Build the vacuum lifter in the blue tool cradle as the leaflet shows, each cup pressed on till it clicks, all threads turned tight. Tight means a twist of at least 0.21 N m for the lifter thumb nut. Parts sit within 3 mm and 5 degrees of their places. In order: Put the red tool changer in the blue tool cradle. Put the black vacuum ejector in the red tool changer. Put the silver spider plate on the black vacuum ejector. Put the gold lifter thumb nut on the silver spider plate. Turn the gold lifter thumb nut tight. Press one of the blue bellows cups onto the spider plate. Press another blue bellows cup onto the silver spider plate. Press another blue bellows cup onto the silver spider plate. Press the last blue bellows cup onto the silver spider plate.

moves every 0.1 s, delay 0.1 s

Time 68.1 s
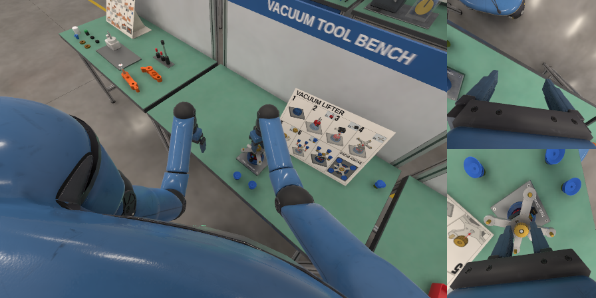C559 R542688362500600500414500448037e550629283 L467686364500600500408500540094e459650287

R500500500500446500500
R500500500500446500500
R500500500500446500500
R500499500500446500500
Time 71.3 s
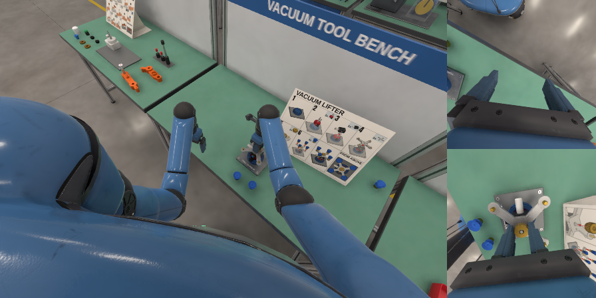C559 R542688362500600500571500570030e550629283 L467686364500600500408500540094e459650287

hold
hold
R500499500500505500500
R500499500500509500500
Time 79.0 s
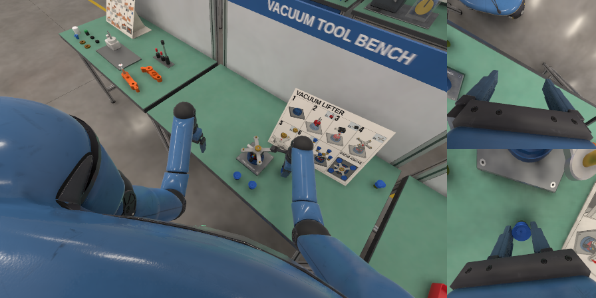C559 R575707341500600500531500595037e562643262 L467686364500600500408500540094e459650287

R500500500500500500490
R500500500500500500490
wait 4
R500493500
R499484501500499500500
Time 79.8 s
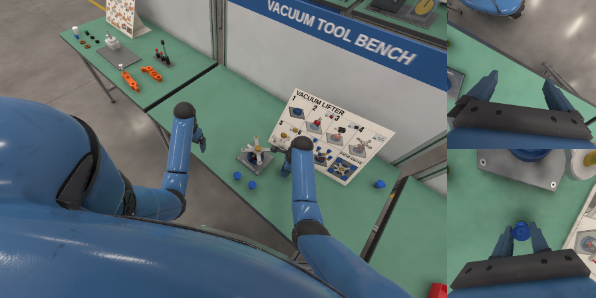C559 R575706341500600500531500595036e562643262 L467686364500600500408500540094e459650287

R493473509500495500500
R487465517500492500500
R483461522500489499500
R481461525500488499500
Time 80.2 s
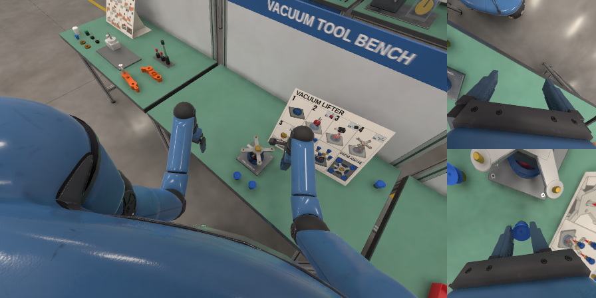C559 R571694346500600500522500598036e562641266 L467686364500600500408500540094e459650288

R481464526500487500500
R482469527500487500500
R484480524500489500500
R486491520500492501500
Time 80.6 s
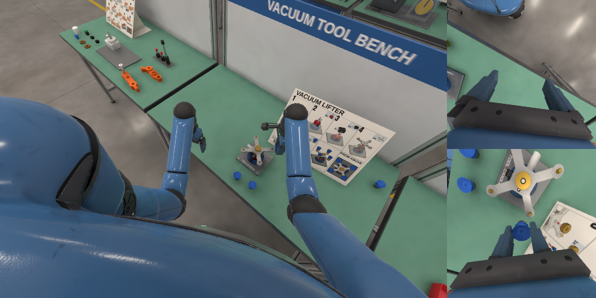C559 R563679358501600500503500600036e559634277 L467686364500600500408500540094e459650287

R491498513500495501500
R495500507
R498501502500499500500
hold
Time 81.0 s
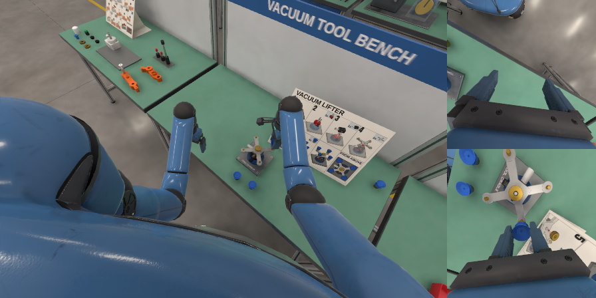C559 R559678362500600500496500600036e558629283 L467686364500600500408500540094e459650287

hold
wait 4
R500502500
R500504499
R500505499
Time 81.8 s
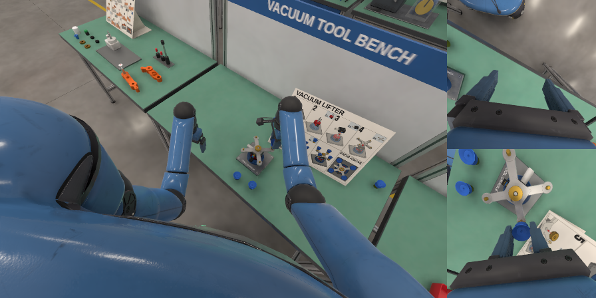C559 R559679363500600500496500600036e557629283 L467686364500600500408500540094e459650287

R500506500
R500505500
R500505500
R500505499
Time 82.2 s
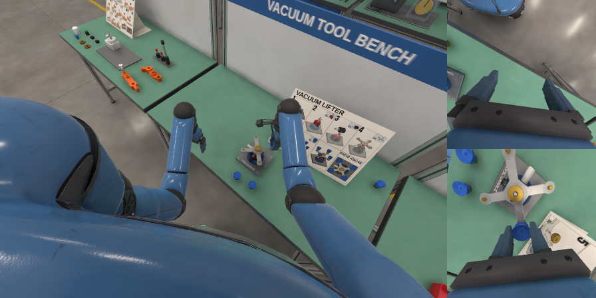C559 R559681363500600500496500600036e557629283 L467686364500600500408500540094e459650287

R500505500
R499506500
R499507500
R498509499
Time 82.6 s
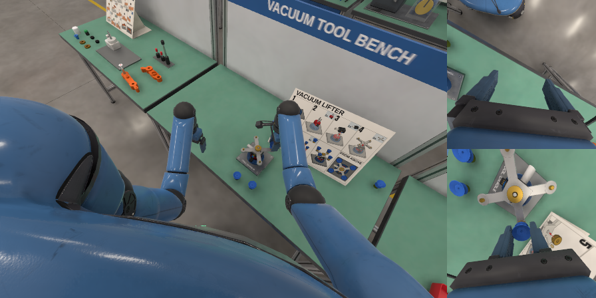C559 R559684363500600500496500600036e557629283 L467686364500600500408500540094e459650288

R497511499
R496511499
R496511499
R496512499
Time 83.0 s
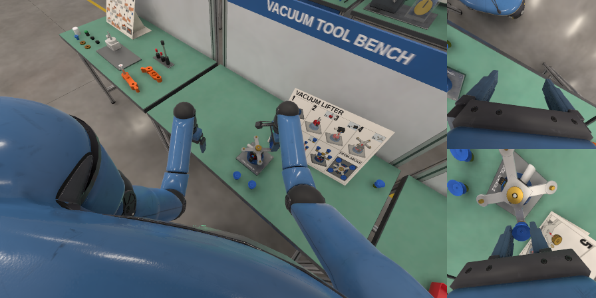C559 R559684364501600500496500600036e557629284 L467686364500600500408500540094e459650288

R497511499
R497508499
R498503499
R499499499
R500496499
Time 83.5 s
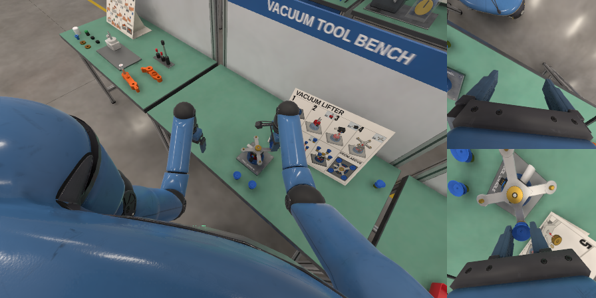C559 R559684363501600500496500600036e557629284 L467686364500600500408500540094e459650288

R500495499
hold
R501497499
hold
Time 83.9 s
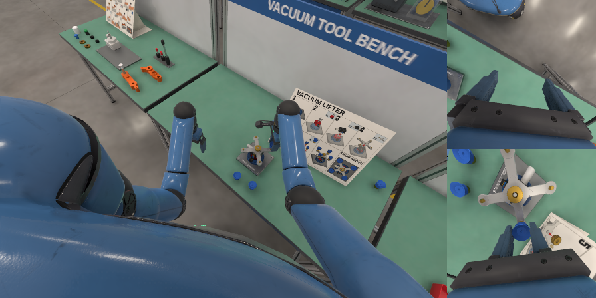C559 R559683362500600500496500600036e557629282 L467686363500600500408500540094e459650287

hold
hold
R501500499500500500517
R501501499
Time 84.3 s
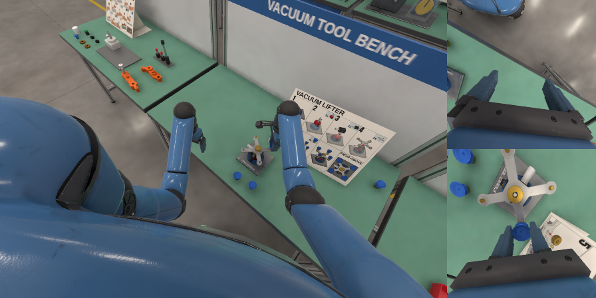C559 R559683362500600500496500600036e557629282 L467686363500600500408500540094e460650287

R501501499
hold
hold
hold
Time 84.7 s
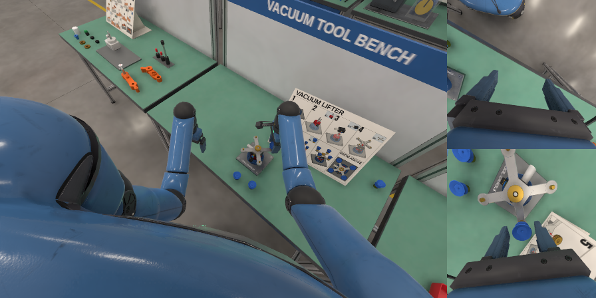C559 R559684362500600500496500600053e557629283 L467686364500600500408500540094e459650288

R500500500
hold
hold
R500493500
R498486499500498500500
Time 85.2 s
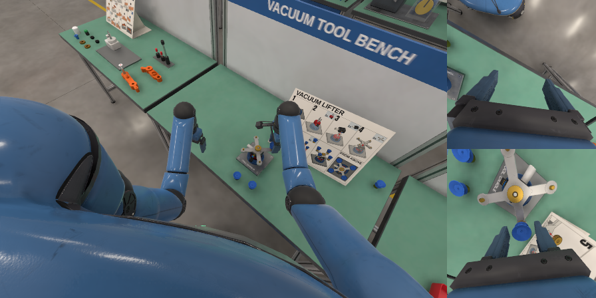C559 R559684362500600500496500600053e557629283 L467686364500600500408500540094e459650287

R485483492500488500500
R472484484500477500503
R464492477500472500500
R462503473499472500500
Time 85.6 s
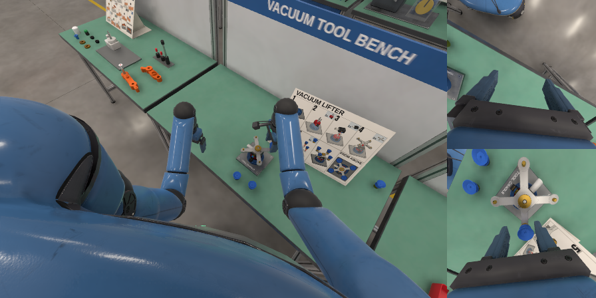C559 R553677359500600500478500598053e555632280 L467686363500600500408500540094e459650287

R462513472499473500500
R464520473500474500500
R467525474500474501500
R469528476499474501500
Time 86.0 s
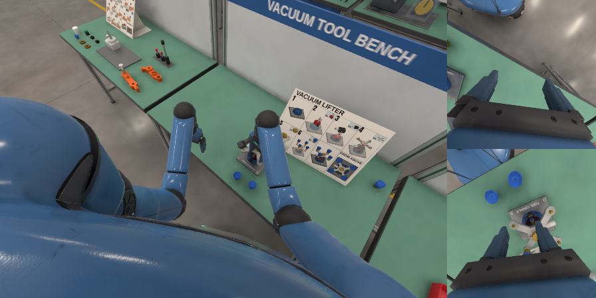C559 R537682347500600500440500580056e549639270 L467686364500600500408500540094e460650288

R470530479499473500500
R471530482500472500500
R476524487501476500500
R484518491500482500500
